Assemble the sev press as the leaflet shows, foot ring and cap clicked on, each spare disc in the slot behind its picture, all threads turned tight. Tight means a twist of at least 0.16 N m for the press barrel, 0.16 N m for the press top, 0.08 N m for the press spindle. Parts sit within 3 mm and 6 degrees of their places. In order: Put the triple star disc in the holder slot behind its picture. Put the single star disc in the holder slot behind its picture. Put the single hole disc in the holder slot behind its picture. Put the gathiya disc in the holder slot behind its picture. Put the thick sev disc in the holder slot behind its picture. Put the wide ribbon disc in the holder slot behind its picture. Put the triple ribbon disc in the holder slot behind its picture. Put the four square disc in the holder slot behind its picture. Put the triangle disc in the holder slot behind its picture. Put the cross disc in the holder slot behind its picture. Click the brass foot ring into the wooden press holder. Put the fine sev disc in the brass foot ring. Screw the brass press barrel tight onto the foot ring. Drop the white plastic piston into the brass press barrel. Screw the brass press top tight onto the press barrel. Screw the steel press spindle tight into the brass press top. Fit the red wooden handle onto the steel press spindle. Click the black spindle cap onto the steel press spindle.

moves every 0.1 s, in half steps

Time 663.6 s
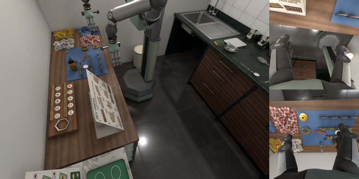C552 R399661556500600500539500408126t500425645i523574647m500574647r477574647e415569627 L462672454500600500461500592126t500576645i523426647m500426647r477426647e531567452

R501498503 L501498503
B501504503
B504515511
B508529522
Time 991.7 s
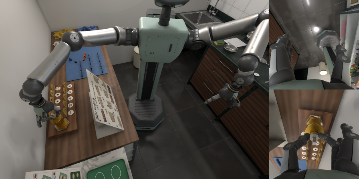C552 R380691337501600500413501450020t500480644i523579644m500517645r477579644e421602400 L638677360500600500400500501126t500576645i523426647m500426647r477426647e668572422

R501498504500500500500
hold
hold
hold
R502498502500500500500
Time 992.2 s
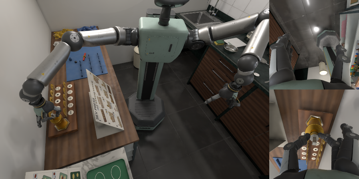C552 R380691337501600500413501450019t500481644i523579644m500517645r477579644e421602400 L637677360500600500400500501126t500576645i523426647m500426647r477426647e668572422

hold
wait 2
Rt500516494i500499501m500475489r500499501
R499498508500498502500t500508497i500499500m500488495r500499500
R496498512500494502500t500499500i500500499m500499500r500500499
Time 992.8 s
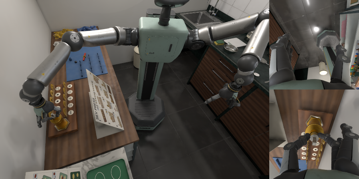C552 R381691337500600500414500449019t500481644i523578645m500517645r477578645e421602400 L637677360500600500400500501126t500576645i523426647m500426647r477426647e668572422

R494498511500494500500i500501500m500501500r500501500
R496498510502494500500i500501500r500501500
R499498508500486500500t500500499
R499498504500476500500m500500499
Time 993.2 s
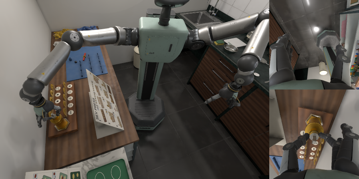C552 R380691338500600500418500443025t500478644i523579645m500520646r477579645e421601401 L637677360500600500400500501126t500576645i523426647m500426647r477426647e668572422

R499498504500460500500t500496500i500503499m500504500r500503499
R502498502500444500500t500494500i500513493m500507500r500513493
R502498502498432500500t500493501i500514492m500507501r500514492
R502498502498432500500t500496501i500516489m500504501r500516489
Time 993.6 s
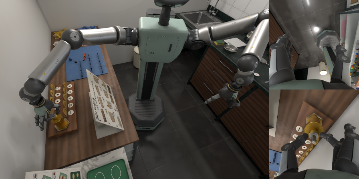C552 R380691338500600500446500416035t500473644i523589639m500526646r477589639e421599401 L637677360500600500400500501126t500576645i523426647m500426647r477426647e668572422

R504496503500436500500i500512491r500512491
R502496502500444502500i500509493r500509493
R502498502500470500500
R502498502500490500500
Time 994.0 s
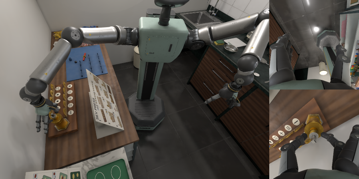C552 R380691338500600501482501402039t500471645i523602630m500527647r477602630e423597401 L637677360500600500400500501126t500576645i523426647m500426647r477426647e668572422

Ri500501499r500501499
hold
hold
hold
R502496502498504500500t500504500m500496500
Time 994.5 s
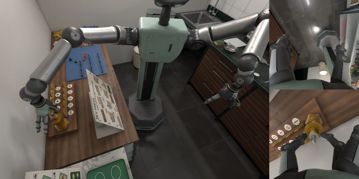C552 R380691338500600501483501401039t500471645i523602629m500527647r477602629e423597401 L637677360500600500400500501126t500576645i523426647m500426647r477426647e668572422

R502496502498508500500t500508500m500493500
R502498502500508500500t500510500m500490500
R501498504500506500500t500503499m500497499
R502498502500510500500t500509497i500497503m500487495r500497503
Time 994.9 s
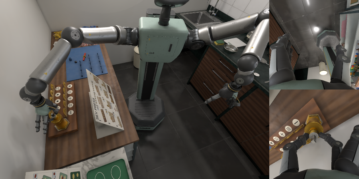C552 R380691338500600500478500402025t500477645i523602629m500520647r477602629e422597401 L637677360500600500400500501126t500576645i523426647m500426647r477426647e668572422

R500498502500516500500t500517493i500494505m500476489r500494505
R500496502500526500500t500523490i500494505m500469484r500494505
R502496502500538500500i500494505m500470485r500494505
R502496502500540500500t500524490i500494505m500469485r500494505
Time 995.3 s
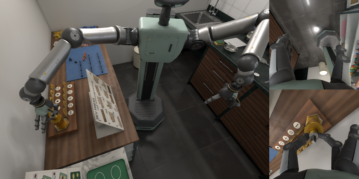C552 R380691338501600500459500409021t500478644i523597634m500517645r477597634e422598401 L637677360500600500400500501126t500576645i523426647m500426647r477426647e668572422

R500496502500540500500i500494505r500494505
R500496502500546500500i500494504r500494504
R502496502500552500500
R504496501500552500500i500497502r500497502
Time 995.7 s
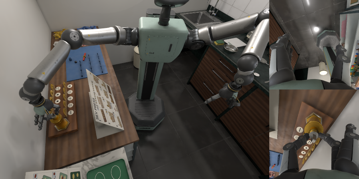C552 R379691339500600500431500428021t500479644i523589640m500517645r477589640e421600401 L637677360500600500400500501126t500576645i523426647m500426647r477426647e668572422

R506496499500546500500t500523490i500496502r500496502
R507496497500536500500
R507496495500526500500
R507496493500514500500i500496502r500496502
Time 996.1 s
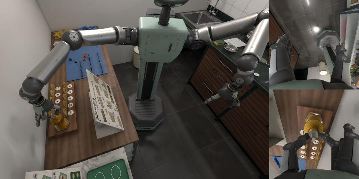C552 R379691340500600500414500450019t500479644i523585642m500516645r477585642e420602401 L637677360500600500400500501126t500576645i523426647m500426647r477426647e668572422

Ri500495502m500471485r500495502
hold
Ri500496502r500496502
R502498500500500500500
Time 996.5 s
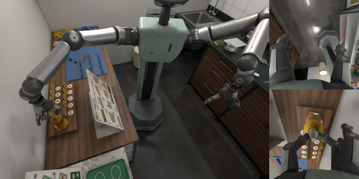C552 R378691340500600501413500452019t500479644i523580644m500516645r477580644e421602401 L637677360500600500400500501126t500576645i523426647m500426647r477426647e668572422

hold
hold
hold
R502498502500500500500
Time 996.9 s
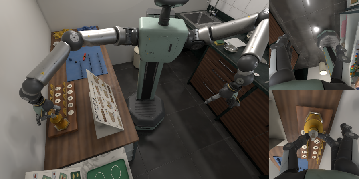C552 R378691340500600501412500452019t500479644i523579645m500516645r477579645e421602401 L637677360500600500400500501126t500576645i523426647m500426647r477426647e668572422

hold
hold
hold
R502498502
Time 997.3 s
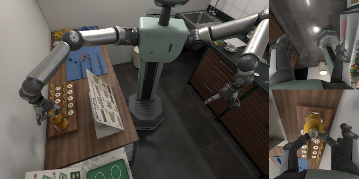C552 R378691340500600501412500452018t500479644i523579645m500515645r477579645e420602401 L637677360500600500400500501126t500576645i523426647m500426647r477426647e668572422

hold
hold
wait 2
R505496495498498500500t500513495m500484493
R510496489498496500500t500501500m500498500
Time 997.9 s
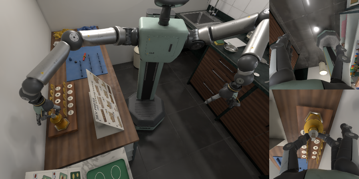C552 R378691340500600501413500451019t500479644i523579645m500516645r477579645e420602401 L637677360500600500400500501126t500576645i523426647m500426647r477426647e668572422

R510496489498496500500t500499500m500501500
R507496493498496500500
R507496495498496500500t500500499
R504490501500496500500t500500499m500499499
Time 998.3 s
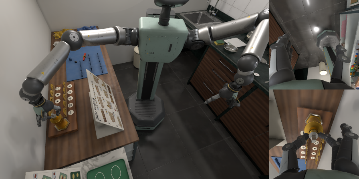C552 R379691338500600500414500449025t500476644i523579645m500519646r477579645e420602401 L637677360500600500400500501126t500576645i523426647m500426647r477426647e668572422

R503462507t500497499m500502499
R501432516t500492500i500512494m500510500r500512494e509458510
R500418547t500488501i500515491m500514501r500515491e491442543
R497424577500498500500t500487501i500517489m500515501r500517489e477438575
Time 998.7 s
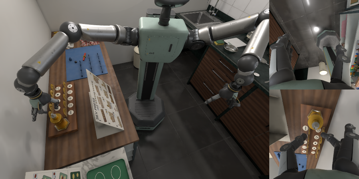C552 R379677344500600500415500448043t500468645i523590639m500529646r477590639e420593406 L637677360500600500400500501126t500576645i523426647m500426647r477426647e668572422

R493454602500488500500t500487501i500512491m500513501r500512491e463454599
R493482614500478500500t500488500i500509493m500512500r500509493e455480614
R494502610500460500500t500488500m500512500
R496512601502444500500t500487500i500504497m500512500r500504497e471502592
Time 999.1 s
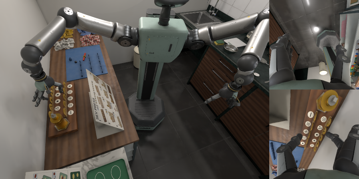C552 R378674365500600499425499434068t500456645i523600631m500542646r477600631e410588432 L637677360500600500400500501126t500576645i523426647m500426647r477426647e668572422

R497518593502436500500t500487500m500512500e491482578
R498522597502430500500t500487500m500512500e504468576
R497522603502426500500t500488500m500511500r500502498e506474576
R496522609502424500500t500488500i500502498m500511500
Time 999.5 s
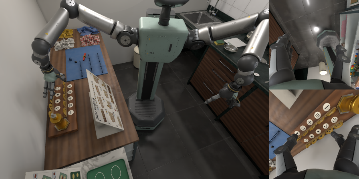C552 R377680389500600500476500403101t500440645i523601631m500558647r477601631e409583451 L638677360500600500400500501126t500576645i523426647m500426647r477426647e668572422

R496526611500420500500t500488500m500511500
R496528613500418500500t500490500m500511500
R496528611502420500500t500492500m500510500
R496526609502420500500t500493500
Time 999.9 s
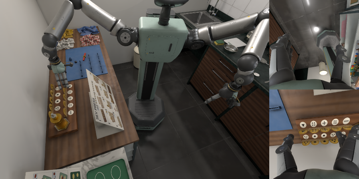C552 R376686413500600500537500407126t500428645i523601631m500573647r477601631e414577467 L637677360500600500400500501126t500576645i523426647m500426647r477426647e668572422

R496526609500420500500
R496526609500420500500
R496526609500420500500
R494526609500420500500
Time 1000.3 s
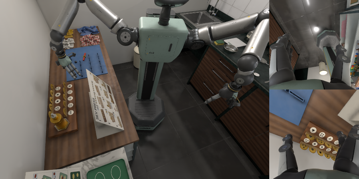C552 R375692437500600500584500446126t500424645i523601631m500574647r477601631e420571475 L637677360500600500400500501126t500576645i523426647m500426647r477426647e668572421

R495526607500420500500
R497526607500418500500
R497526607500418500500e512486498
R496526609500420502500e506490491
